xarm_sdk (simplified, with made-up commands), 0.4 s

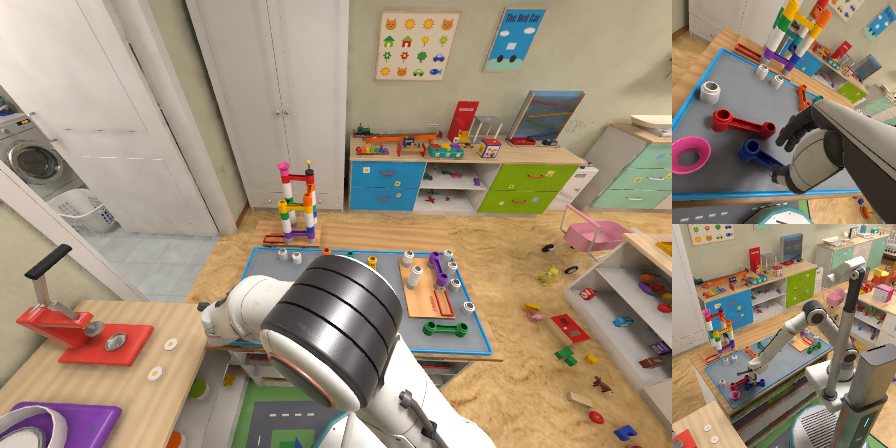R 296 500 869, 0 0 -100, 99 -10 0, 37, tips 22 38 176, 33 96 178, 9 96 178, -14 57 94, -30 56 85. Base. Camera 19 186 1633, 70 24 -68, 32 -95 0
arm.set_servo_cartesian([296.1, 500.1, 869.0, -179.8, 0.3, 84.1])
arm.set_gripper_position(229)
arm.move_thumb(21.6, 37.7, 176.2)
arm.move_index(33.4, 95.7, 178.0)
arm.move_middle(8.9, 95.7, 177.8)
arm.move_ring(-13.9, 57.2, 94.0)
arm.move_little(-30.1, 55.7, 84.6)
base.move(0.0, 0.0, 0.0)

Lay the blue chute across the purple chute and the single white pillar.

arm.set_servo_cartesian([296.0, 500.1, 857.5, -180.2, 0.1, 84.1])
arm.set_gripper_position(230)
arm.move_thumb(21.7, 37.4, 176.3)
arm.move_index(33.4, 95.9, 178.0)
arm.move_middle(8.8, 95.9, 178.4)
arm.move_ring(-14.0, 57.2, 94.2)
arm.move_little(-29.5, 55.6, 84.2)
base.move(-0.1, 0.0, 0.0)
